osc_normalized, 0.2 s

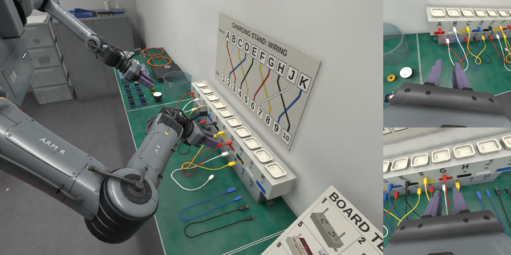R 586 -86 154, 76 3 -64, 3 -100 -1, 30. L 464 352 187, 72 -25 -64, -33 -94 0, 30. Base. Camera 294 -663 713, 27 74 -61, 94 -34 1

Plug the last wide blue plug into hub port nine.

[-0.088, -0.253, -0.001, 0.001, -0.001, 0.009, 0.37, 0.000, 0.000, 0.000, 0.000, 0.000, 0.000, 0.36, 0.000, 0.000, 0.000]
